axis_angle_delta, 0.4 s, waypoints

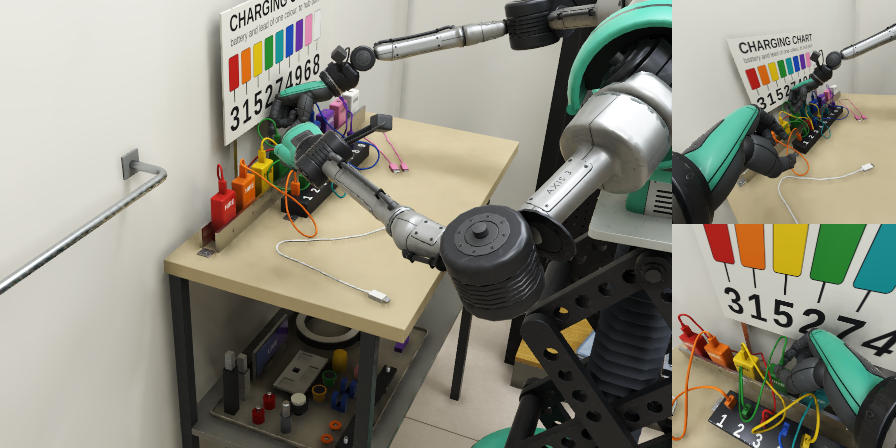R 673 -106 106, 3 55 -83, 99 8 9, 0, tips 21 45 121, 15 65 126, 7 45 63, -10 43 56, -22 42 51. L 500 102 176, 7 -60 -80, -77 48 -42, 14, tips 15 -26 124, 15 -68 125, 7 -43 74, -10 -40 66, -22 -39 59. Base. Camera 23 1179 744, 33 -80 -50, -92 -40 4

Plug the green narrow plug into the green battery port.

right position: -0.4 0.0 -0.9; rotation: -0.43 0.90 0.12 0.7; thumb: 0.0 3.2 -2.1; index: 1.0 -4.7 -2.7; middle: 0.0 0.0 0.0; ring: 0.0 0.0 0.0; little: 0.1 0.0 0.0
left position: 0.1 0.0 0.0; rotation: 0.11 0.99 -0.04 0.1; gripper: 1.4; thumb: 0.0 0.0 0.0; index: 0.0 0.0 0.0; middle: 0.0 0.0 -0.1; ring: 0.0 0.0 0.0; little: 0.1 -0.1 0.0
base: 0.0 0.0 0.0
